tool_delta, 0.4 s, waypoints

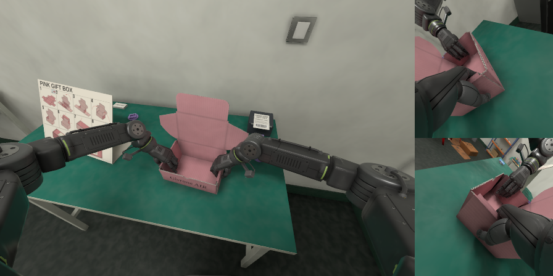R 58 565 344, 5 100 -1, -99 5 16, 6, tips 16 38 102, 13 57 108, 4 56 103, -13 53 99, -31 61 95. L -174 564 382, -5 100 1, -98 -5 18, 31, tips 14 -36 103, 19 -86 105, 3 -73 105, -11 -70 102, -25 -73 92. Base. Camera 602, 0 71 70, 100 0 0

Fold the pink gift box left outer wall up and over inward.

R500500500500500500494t502517491i500493499m500494498r501496499l500501500 L500500500500500500469t507468481i500530503m500511500r497520498l495498500 B500500500
